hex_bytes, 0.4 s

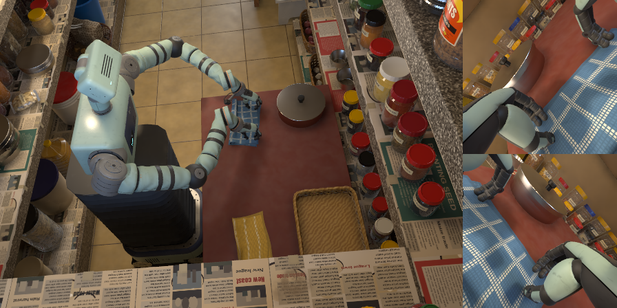R -70 1456 973, 1 100 -3, 100 0 6, 22, tips 13 22 105, 18 56 105, 3 57 105. L -59 1457 1135, 1 100 4, -100 0 9, 18, tips 10 -22 105, 17 -52 104, 3 -53 104. Base. Camera 2270, -9 85 52, 99 11 0

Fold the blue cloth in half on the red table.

7C77F88038007F2878B698008008008008008008008008008367A57F980880289DCC2800800800800800800800800800800800800
